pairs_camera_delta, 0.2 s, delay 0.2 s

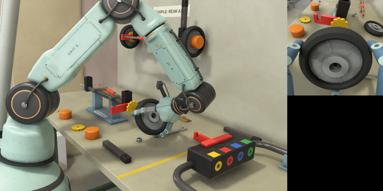R 31 78 977, -53 29 80, 85 17 50, 132, tips 0 -75 148, 64 38 147, -63 38 147. Base. Camera 422, 2 -97 -25

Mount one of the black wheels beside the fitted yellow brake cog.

position x=-23 y=-14 z=+30 rotation rx=+7.2 ry=-0.3 rz=+18.4 grip=-15 thumb thumb_x=+0 thumb_y=+29 thumb_z=+3 index index_x=-41 index_y=-25 index_z=+0 middle middle_x=+41 middle_y=-24 middle_z=+0 | base forward=+0 left=+0 turn_left=+0.0
